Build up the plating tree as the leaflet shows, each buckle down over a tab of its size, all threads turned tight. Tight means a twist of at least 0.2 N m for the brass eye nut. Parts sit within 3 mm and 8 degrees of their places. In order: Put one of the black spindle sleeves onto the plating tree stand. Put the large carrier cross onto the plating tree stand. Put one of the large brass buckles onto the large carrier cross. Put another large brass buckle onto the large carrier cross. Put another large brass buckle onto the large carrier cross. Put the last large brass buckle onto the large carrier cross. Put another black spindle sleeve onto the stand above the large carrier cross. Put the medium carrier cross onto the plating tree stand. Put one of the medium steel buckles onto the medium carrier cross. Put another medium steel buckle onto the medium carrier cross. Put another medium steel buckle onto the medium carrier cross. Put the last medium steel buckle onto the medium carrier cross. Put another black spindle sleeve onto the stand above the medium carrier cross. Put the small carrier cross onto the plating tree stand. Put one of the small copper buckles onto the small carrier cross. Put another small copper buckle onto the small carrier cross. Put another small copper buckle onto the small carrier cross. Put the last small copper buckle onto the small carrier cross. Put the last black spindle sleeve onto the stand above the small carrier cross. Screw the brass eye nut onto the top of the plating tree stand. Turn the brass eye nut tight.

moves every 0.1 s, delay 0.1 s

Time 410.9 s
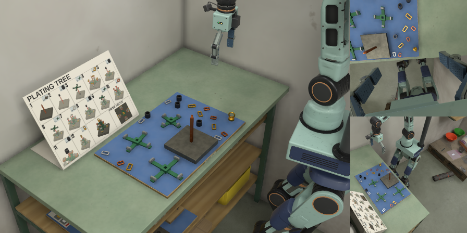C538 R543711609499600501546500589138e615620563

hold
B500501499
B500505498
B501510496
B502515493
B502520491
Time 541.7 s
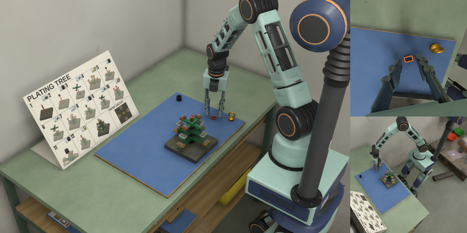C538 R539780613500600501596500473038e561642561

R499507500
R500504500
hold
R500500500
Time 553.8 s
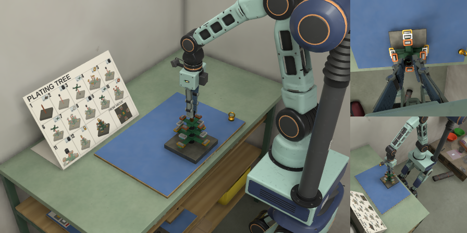C538 R513746570499600501546500589021e572623529

R500508501
R500506500
R500506500
R500506500
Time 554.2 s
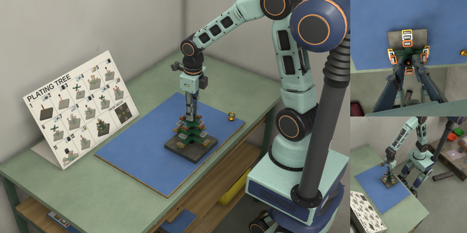C538 R513749570499600501546500589021e570624531

R500504500
hold
hold
R500501500500500500510
hold
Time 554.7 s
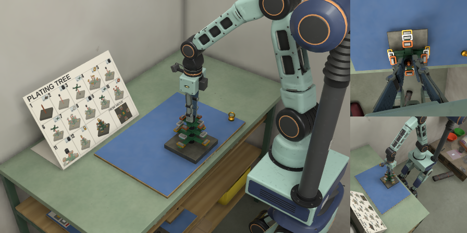C538 R513750570499600501546500589021e570625531

hold
hold
R500493500
R500482500
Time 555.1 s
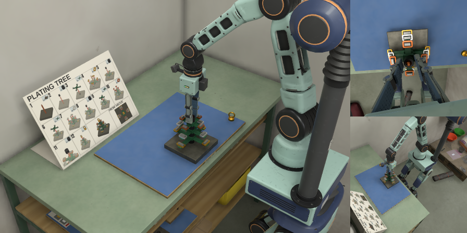C538 R513751570499600501546500589031e570625531

R506473505
R515469514500498500500
R524480524500497500500
R532498531500496500500
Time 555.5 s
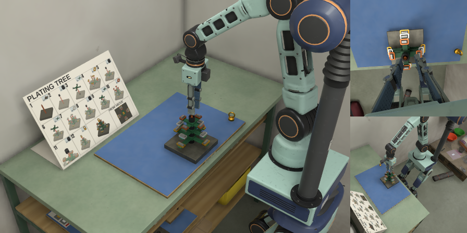C538 R516740573499600501545499589032e575622527

R535513534500496500500
R536520534500496499500
R535523533500495499500
R534525532500495500500
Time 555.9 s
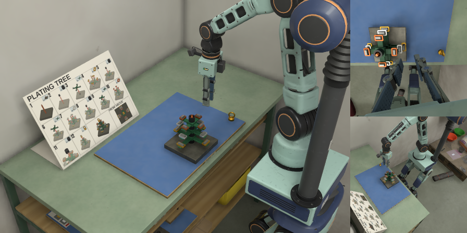C538 R531743587499600501539500592031e577623531

R533527531501496500500
R532527531501496500500
R531529530501496499500e505513532
R530532528501496499500e505515533
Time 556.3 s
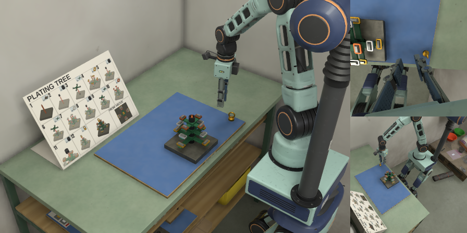C538 R546755601499600501532500595032e578627543

R524531523501497500500
R515526514501498500500
R507517507
R502507503
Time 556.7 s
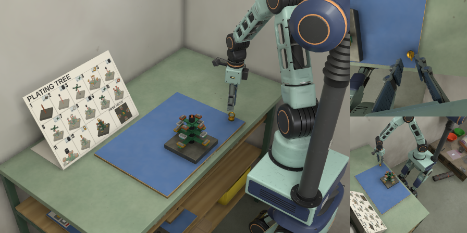C538 R556768610499600500528500596032e579633556

hold
hold
hold
hold
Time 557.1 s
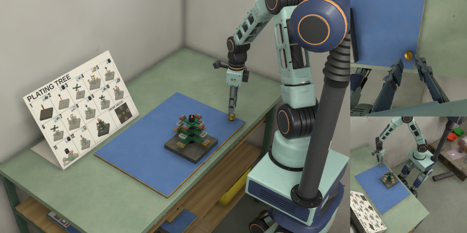C538 R557770611500600501528499596032e579634557

R500507500500500500490
R500515500
R500518500
R500516500
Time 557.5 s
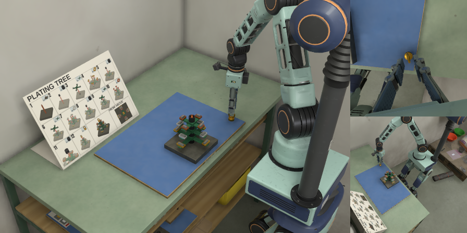C538 R557773611500600501528499596021e578635559

R500512500
R500508500
hold
R501501499
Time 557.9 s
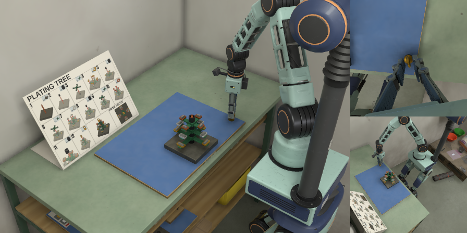C538 R557779611500600501528499596021e577638562

hold
R500500500
R500500500500500500478
R500500500
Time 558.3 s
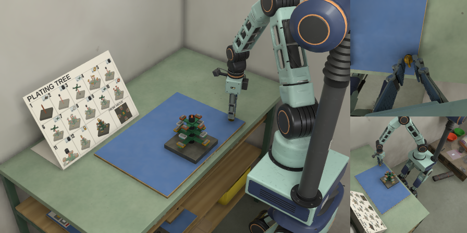C538 R557779611500600501528499596022e577638562

hold
hold
hold
hold
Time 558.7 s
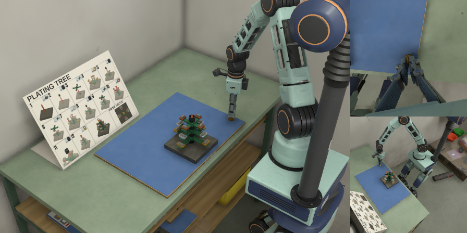C538 R557779611500600501528499596005e577638562

R500498500
R500489500
R499478499500499500500
R493468493500492500500
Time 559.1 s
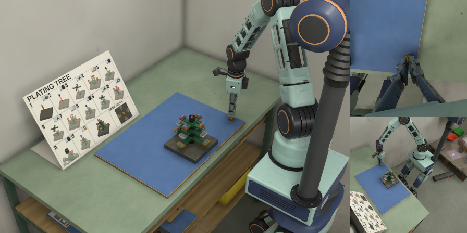C538 R557777611500600501528499596005e578637561

R485463486499483500500
R480465481499476500500
R476470478500470500500
R474474475500468500500
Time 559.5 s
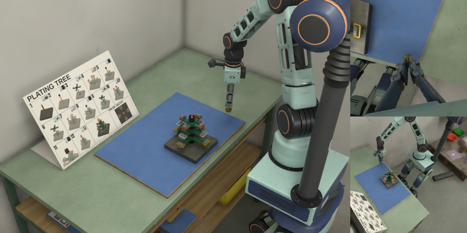C538 R551762606499600501506499600005e580630550

R473475474499468500500
R473477474499468500500
R473478474499468500500
R472478473500468500500
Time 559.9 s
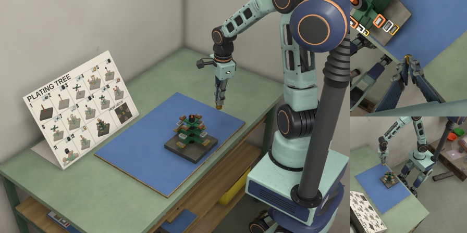C538 R540751595499600501458499591005e581625540

R472479474500468500500
R472480473499468500500
R471481473499468500500
R470484472500470500500
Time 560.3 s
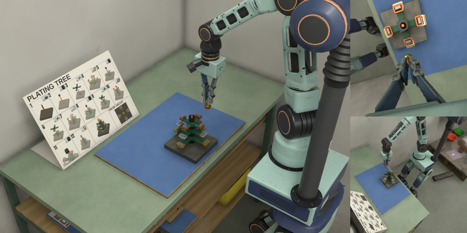C538 R527742583500600501420499560005e581623532

R471488472499473500500
R477497478499483500500
R485505486499492501500
R493506493
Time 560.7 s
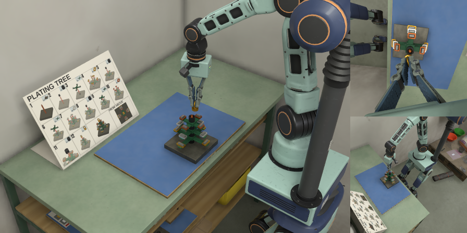C538 R515737572500600501404500527005e579622530

hold
hold
hold
R500503501
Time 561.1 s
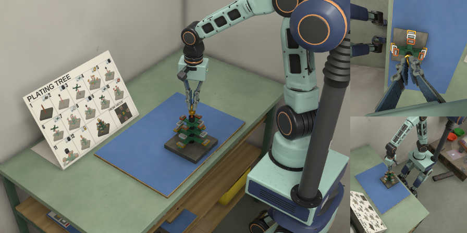C538 R514739570499600500403499524005e578623531

R500505501
R500506500
R500505500501500500500
R500504500
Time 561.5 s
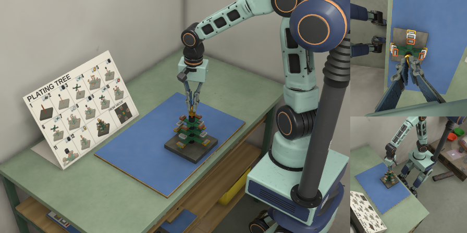C538 R514740570499600500403499525005e577623532

R500503500
R500502500
hold
hold
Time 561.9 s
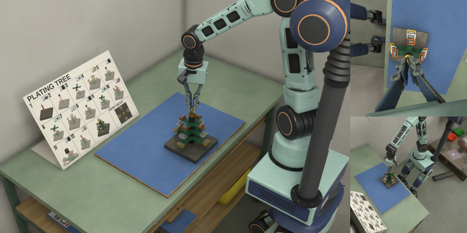C538 R514742570499600501403499525005e577623532

R500501500500522500500
R500501500500545500500
R500501500500553500500
R500500501500554500500
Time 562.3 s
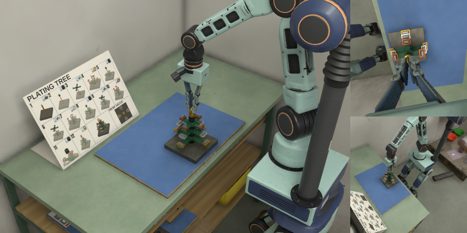C538 R514742570499600501416499554005e576623531

R500500501500554500500
R500500501500553501500
R500500501500553501500
R500500501500554501500
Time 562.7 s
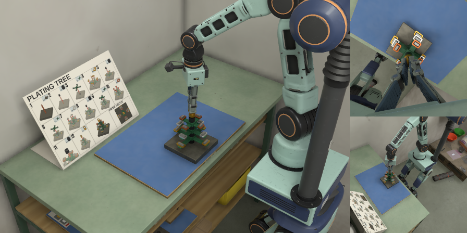C538 R514742570500600501490499600005e575623529

R500500501500554501500
R500500501500554501500
R500500501500553501500
R500500501500553501500
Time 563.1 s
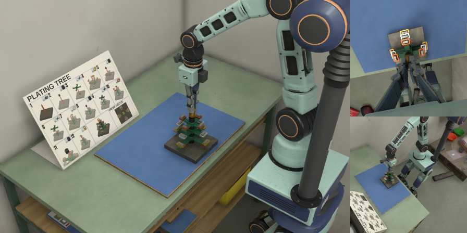C538 R514742570500600501566500575005e574623528

R500500501501554500500
R500500501501553500500
R500500501500553501500
R500500501501554500500
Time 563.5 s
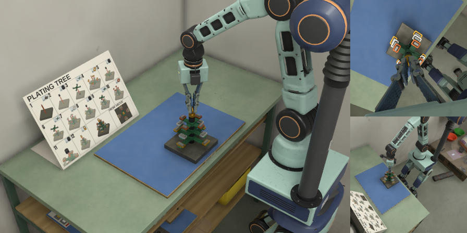C538 R514742570499600500600501505005e573623527

R500500501501554500500
R500500501500554500500
R500500501501553500500
R500500500501554500500
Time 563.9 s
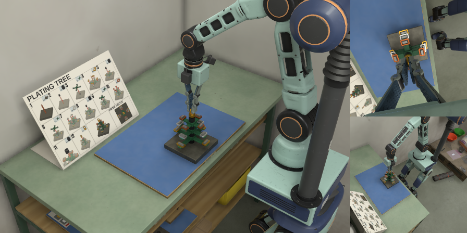C538 R514742570499600500573501432005e572623525

R500500501500554500500
R500500501500554500500
R500500500501553500500
R500500500500549500500
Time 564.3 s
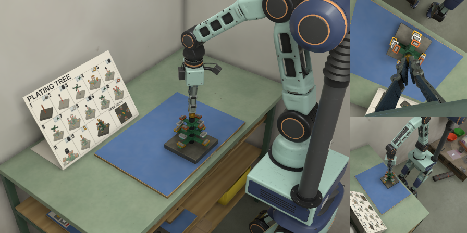C538 R514742570499600500510500401005e571623524

R500500501500531500500
hold
R500500501500502500500
hold
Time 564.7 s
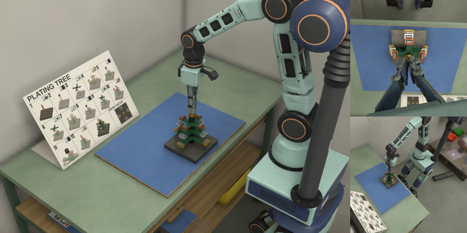C538 R514742570499600501464500407005e570623523

hold
R500501500500499500533
hold
hold
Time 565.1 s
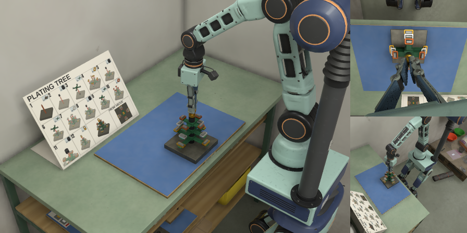C538 R514742570499600501463500407010e570623523

R500500500
hold
hold
R500500500500496500500
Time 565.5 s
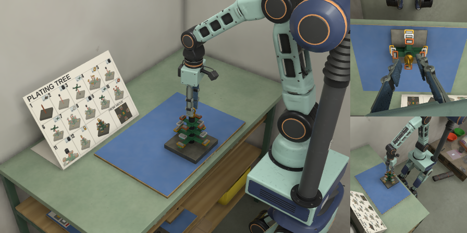C538 R514742570499600501464500407039e570623523

R500500500500477500500
R500500500500456500500e504500505
R500500500500446500500
R500500500501445500500
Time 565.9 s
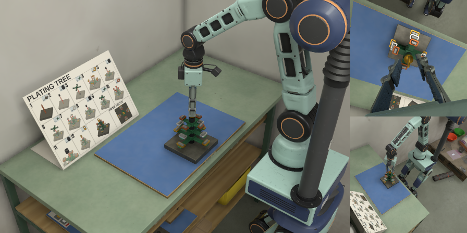C538 R514742570499600500507501400039e571623524

R499500499500444500500
R500500500500444500500
R500500501500445500500
R500500500500445500500
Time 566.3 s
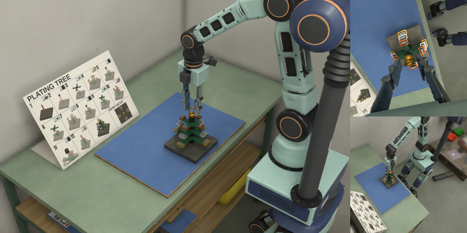C538 R514742570499600501579501438039e572623525

R500500500500444500500
R500500500500444500500
R500500500500444500500
R500500500500444500500
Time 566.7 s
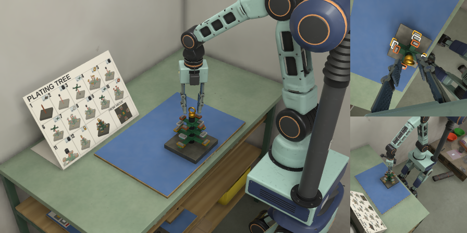C538 R514742570499600501598501517039e573623527

R500500500500444500500
R500500500500445500500
R500500500500445500500
R500500500501445500500
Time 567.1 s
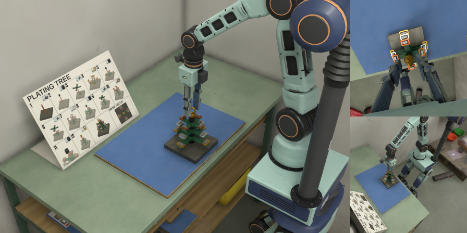C538 R514742570499600501561500579039e574623528

R500500500501445500500
R500500500500444499500
R500500500500444499500
R500500500500444500500e505500507
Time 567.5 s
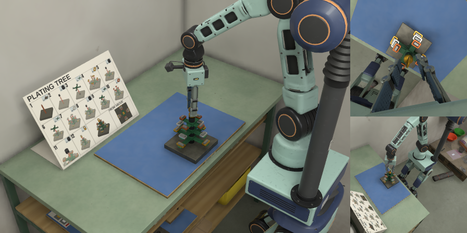C538 R513742570499600501472499596039e575623529

R501500500500445500500
R501500500500445500500
R500500500500444500500
R500500500500444500500
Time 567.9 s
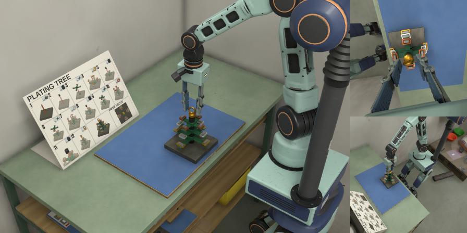C538 R514742570499600501410499544039e576623532

R500500500500444500500
R500500500500445500500
R500500500500445500500
R500500500500447500500
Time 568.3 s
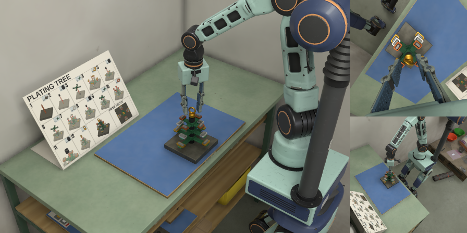C538 R514742570499600501407500462039e578623534

R500500500500458500500
R500500500500468500500
R500501500500473500500e511505518
R500501500500475500500e522512537
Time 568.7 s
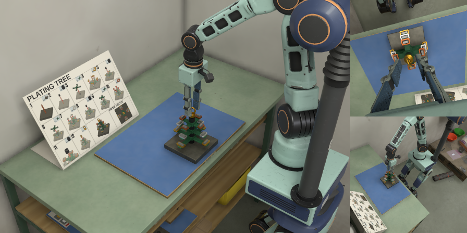C538 R514742570499600501441500419039e579624536

R500499502500482500500e522513534
hold
hold
hold
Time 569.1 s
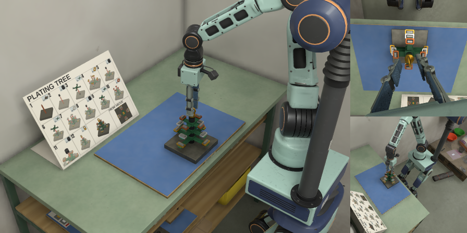C538 R514742570500600501464501407039e587628547

R500500500500500500461
hold
hold
hold
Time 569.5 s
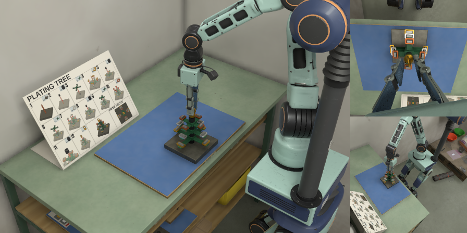C538 R514742570500600501464501407026e587628547

hold
hold
hold
R500500500500515500500e502501504
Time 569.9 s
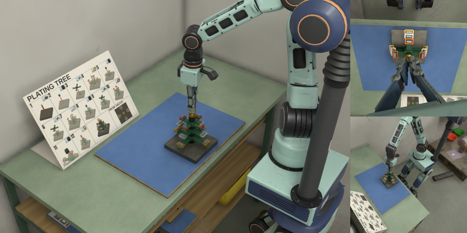C538 R514742570500600501464501407005e587628547

R500501500500537500500
R501501500500551500500
R501501500500555500500
R500501500500555500500
